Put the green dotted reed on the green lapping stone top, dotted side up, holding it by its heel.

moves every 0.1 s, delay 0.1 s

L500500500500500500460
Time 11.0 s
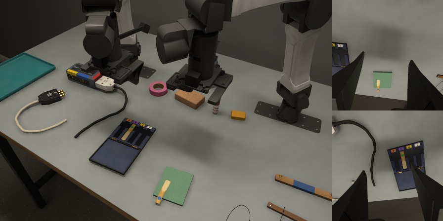C542 R470607401500600503589501454075 L524606383501600501588499453075

R496500502 L496501501499500500460
R491500505 L489503501498499501460
R482500510 L477506502496499502476
R472500514 L465508503494498504500
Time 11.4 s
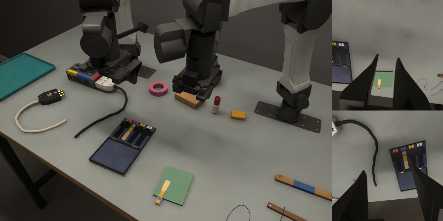C542 R466607403500600503589501454075 L520607384500600498589499454025

R464499518 L455511504493498504500
R461498521 L451512504493498504500
R461498522 L449514504493498504500
R462498522 L449516505493498504500
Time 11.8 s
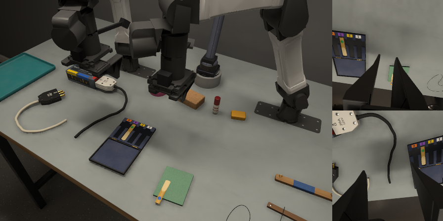C542 R453606409500600503589501453075 L504611385495599490590500456025

R463499522 L450519506494498503500
R464500520 L451521505494498502500
R470501517 L455524504494497502500
R478501511 L462528504495497502500
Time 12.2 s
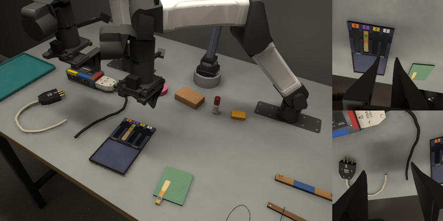C542 R439606417500600503589501454075 L483618387490598481591501459025

R487500507 L473530504496498501500
L482530502497499500500
R498500501 L490525501498499500500
L495519500498499500500
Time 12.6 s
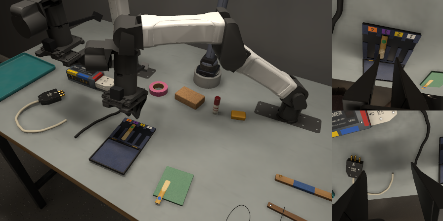C542 R434607419501600503589501454075 L473629388489596476592501462025

L499513501499499500500
hold
hold
hold
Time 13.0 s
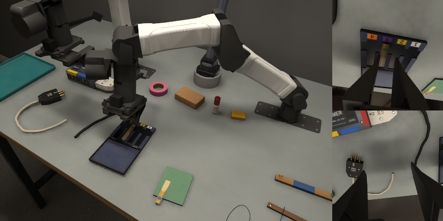C542 R434607419501600503589501454075 L473634387490596475593500463025

L498497501
L496501501500499502500
L495505502500498503500
L496509503500499503500
L498509501500499502500
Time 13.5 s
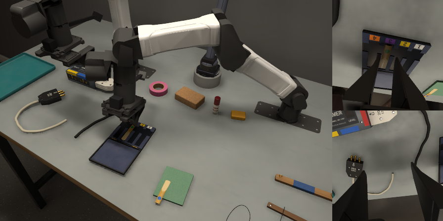C542 R434607419501600503589501454075 L472636388488596474593502464025

L499507501
L499505502500500502500
hold
L499501502
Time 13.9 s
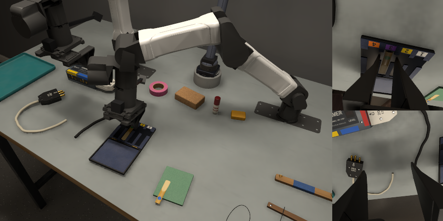C542 R434607419501600503589501454075 L472639388487596474593503465025

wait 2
L499500501500500500497
hold
L499500501500500500497
hold
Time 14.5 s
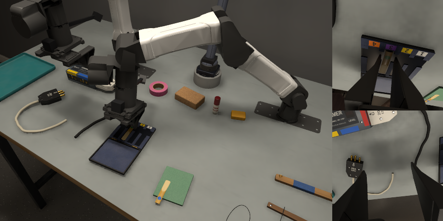C542 R434607419501600503589501454075 L471639388487596474593503464022

L499501501500500500497
hold
L500501501500500500497
hold
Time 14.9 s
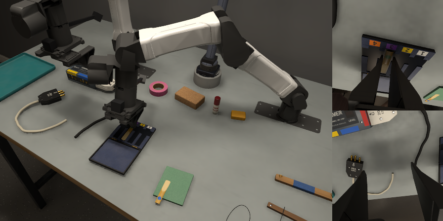C542 R434607419501600503589501454075 L471638388487596474593504464016

L500502502500500500497
hold
L500501502500500500497
hold
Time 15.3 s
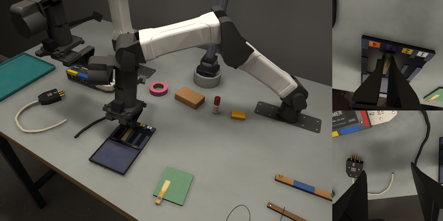C542 R434607419501600503589501454075 L471639388486596474593504465011

L500498501
L500494501
L501488500
L502484498
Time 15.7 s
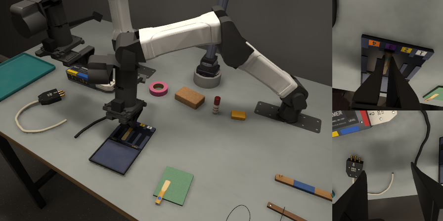C542 R434607419501600503589501454075 L472637387487596474594503465010

L507482493
L515480482
L523480470
L529482463
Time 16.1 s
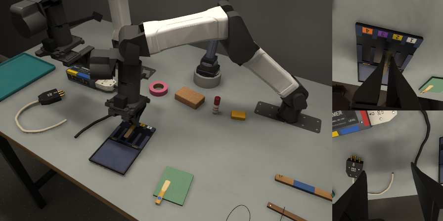C542 R434607419501600503589501454075 L476631383487596474593503465010

L532487460500499500500
L533493460
L533497460
L534498460501500501500
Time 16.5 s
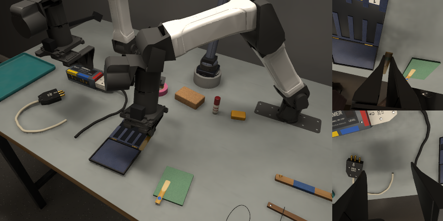C542 R434607419501600503589501454075 L490628365488596474594503466010

L534500460501499501500
L532502462
L528505466
L523506472
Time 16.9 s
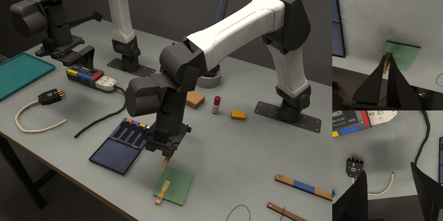C542 R434607419501600503589501454075 L503629349487596475594504467010

L517507480500499500500
L511508488
L506506493
hold
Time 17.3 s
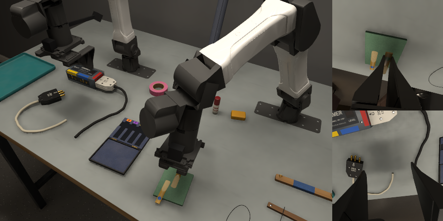C542 R434607419501600503589501454075 L507632344488596475595503468010

L500499499
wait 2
L502501498
L503504496
L504508495500500500500
